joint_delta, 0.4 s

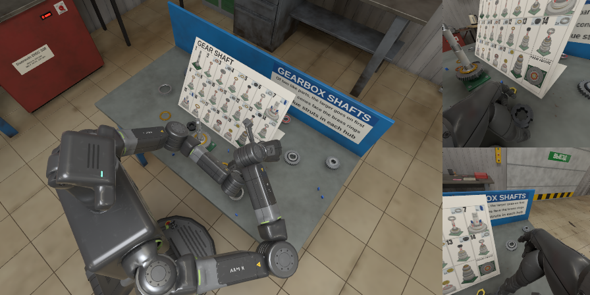R joints 72 26 -67 105 36 -85 104, 549 -25 1055, 21 45 -87, 90 -43 0, 69, tips 15 -10 124, 15 104 124, 6 44 74, -10 40 66, -21 39 59. L joints 57 5 -89 80 17 -106 160, 504 17 827, 48 -12 -87, -24 -97 0, 50, tips 15 -2 125, 15 -91 125, 6 -44 74, -10 -40 66, -21 -39 60. Torso joints 338. Base. Camera 124 -353 1924, 28 42 -86, 82 -57 -1

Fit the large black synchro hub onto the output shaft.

R500500500500500500500499t499500500i500500500m500500500r500500500l500500500 L491494497468489528500498t500499500i500501500m500500500r500500499l500500500 B500500500
